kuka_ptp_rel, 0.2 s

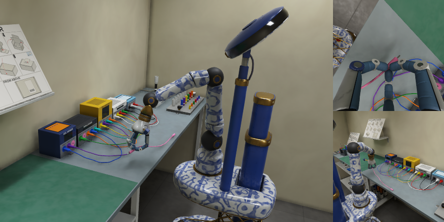R joints -46 0 -13 118 16 45 16, 380 266 876, 15 33 -93, 98 9 19, 6, tips 0 -10 132, 10 5 131, -9 6 133. Torso joints 332. Base. Camera -198 1540 1573, 30 -89 -33, -94 -34 8

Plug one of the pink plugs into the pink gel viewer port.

PTP_REL {A1 0.26, A2 4.67, A3 -0.16, A4 -5.62, A5 -5.40, A6 -1.07, A7 13.76}
GRIP(1.9)
SET_middle({middle_x 0.1, middle_y -0.9, middle_z -0.1})
